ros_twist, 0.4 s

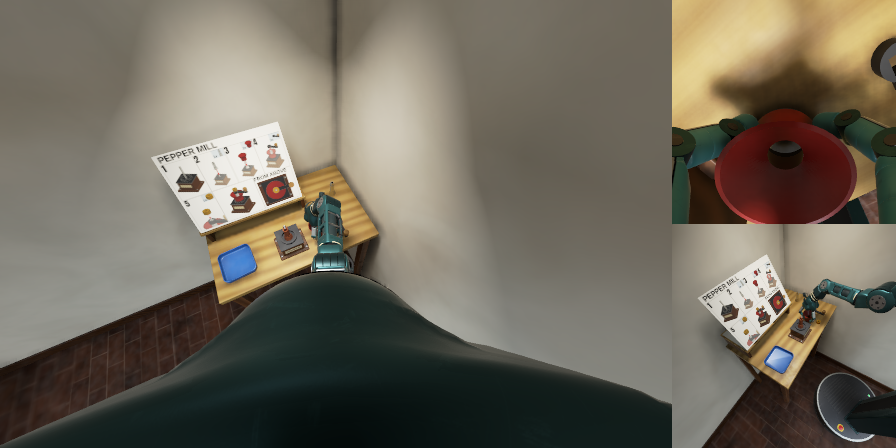R 569 31 29, -1 0 -100, -72 -69 1, 49, tips 0 -31 152, 29 17 152, -29 17 152. Base. Camera 97 -6 875, 50 -4 -87, -8 -100 0

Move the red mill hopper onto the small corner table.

twist: {linear: {x: 0.002, y: 0.000, z: -0.017}, angular: {x: 0.01, y: 0.00, z: 0.00}}
gripper: {position: 0.034}
thumb: {thumb_x: 0.000, thumb_y: -0.024, thumb_z: 0.009}
index: {index_x: 0.029, index_y: 0.016, index_z: 0.013}
middle: {middle_x: -0.029, middle_y: 0.018, middle_z: 0.013}
cmd_vel: {linear: {x: 0.000, y: 0.000}, angular: {z: 0.000}}
